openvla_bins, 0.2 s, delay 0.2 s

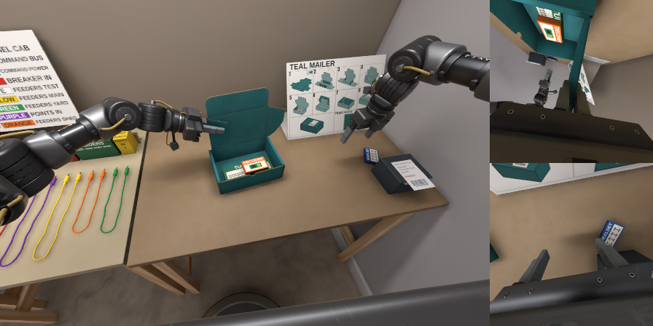R 394 -93 712, -4 54 84, 96 -20 17, 89. L -83 -114 671, 87 7 48, -27 -74 61, 9. Base. Camera 611, 0 -64 -77

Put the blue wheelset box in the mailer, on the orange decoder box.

149 126 129 128 146 149 206 128 128 128 128 128 128 10 128 128 128
